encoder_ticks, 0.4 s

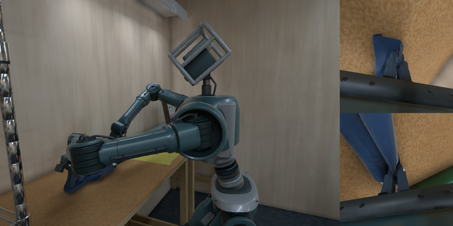R joints 112 15 -132 96 -96 49 7, 534 -75 27, 38 -1 -92, 90 -23 37, 6. L joints 83 34 -92 86 -107 65 -49, 585 129 25, 34 -15 -93, 90 -23 37, 4. Torso joints 350. Base. Camera 7 837 434, 20 -97 -14, -98 -20 -2
3324,2216,551,3139,960,2606,2124,6,2993,2430,1001,3024,832,2787,1485,4,350,0,0,2048

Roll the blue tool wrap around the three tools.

3297,2174,525,3300,522,2772,2526,6,2920,2554,981,3252,443,2632,1738,0,349,0,0,2048
